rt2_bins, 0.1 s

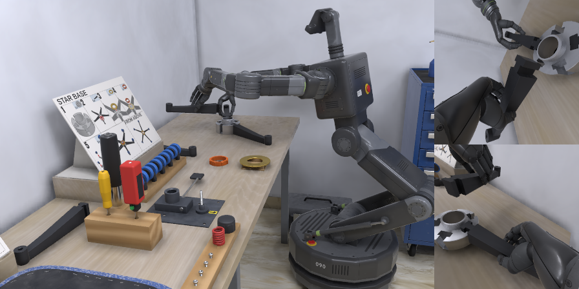R 611 105 47, -26 31 -92, 72 70 4, 27, tips 17 27 124, 21 70 125, 4 68 125, -12 66 121, -28 65 109. L 612 346 131, 48 29 -83, -51 86 1, 27, tips 17 -26 124, 21 -70 125, 4 -67 125, -12 -64 121, -27 -64 109. Base. Camera -628 1805 591, 58 -75 -32, -80 -60 -4

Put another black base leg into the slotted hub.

0 127 128 125 128 128 128 223 128 128 128 128 128 128 128 128 128 128 128 128 128 128 128 128 128 128 128 128 128 221 128 128 128 128 128 128 128 128 128 128 128 128 128 128 128 128 128 128
